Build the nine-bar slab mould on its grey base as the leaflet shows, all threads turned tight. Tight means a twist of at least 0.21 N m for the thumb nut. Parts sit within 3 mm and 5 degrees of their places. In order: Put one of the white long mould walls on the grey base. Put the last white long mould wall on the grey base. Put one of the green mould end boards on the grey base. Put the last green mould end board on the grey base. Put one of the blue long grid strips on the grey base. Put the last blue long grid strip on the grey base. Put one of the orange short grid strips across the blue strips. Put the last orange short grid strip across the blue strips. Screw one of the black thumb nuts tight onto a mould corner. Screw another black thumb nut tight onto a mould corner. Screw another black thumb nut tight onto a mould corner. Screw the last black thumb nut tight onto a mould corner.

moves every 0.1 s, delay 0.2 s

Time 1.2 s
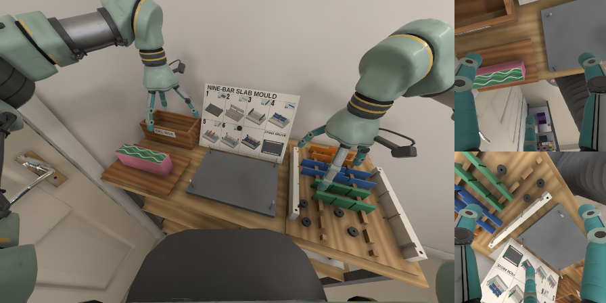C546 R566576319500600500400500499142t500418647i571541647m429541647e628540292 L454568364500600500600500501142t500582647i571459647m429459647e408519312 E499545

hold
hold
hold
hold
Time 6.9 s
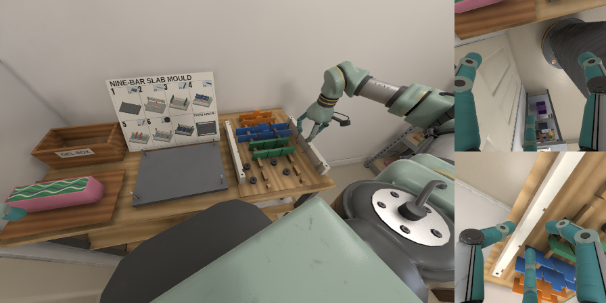C551 R587614372500600500402500482051t500467647i529517647m471517646e624552312 L399561264500600500588500547142t500582647i571459647m429459647e363524208 E472550

R500518499
R500512499
R500505499501500500500
hold
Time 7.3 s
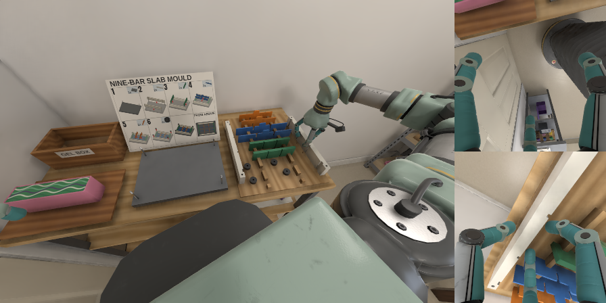C551 R587621373500600499402500482051t500467647i529517647m471517646e623553313 L399561264500600500588500547142t500582647i571459647m429459647e363524208 E472550

hold
hold
Rt500510500i493496500m507496500
Rt500506502
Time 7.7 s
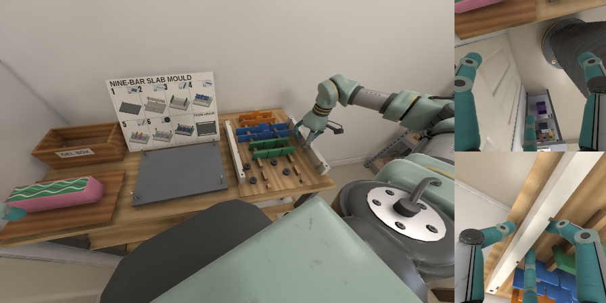C551 R587624373500600500402500482051t500467647i529517647m471517646e623553313 L399561264500600500588500547142t500582647i571459647m429459647e363524208 E472550

Rt500506502i493496500
Rt500507502m503498500
Rt500509500
Rt500511499
